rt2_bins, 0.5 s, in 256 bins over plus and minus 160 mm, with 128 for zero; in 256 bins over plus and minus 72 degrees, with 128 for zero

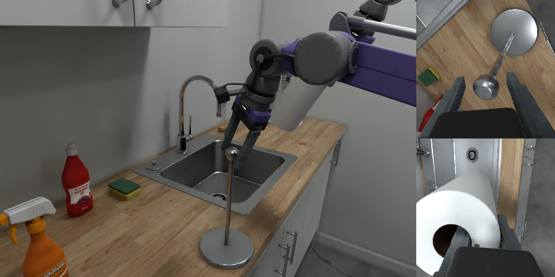R 434 -211 423, 44 -3 -90, -89 7 -44, 29. L 551 80 272, 34 -5 -94, -82 48 -32, 55. Camera 264 631 553, 50 -78 -37, -84 -55 3

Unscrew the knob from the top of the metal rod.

0 128 128 128 128 128 128 172 126 128 128 135 158 46 79
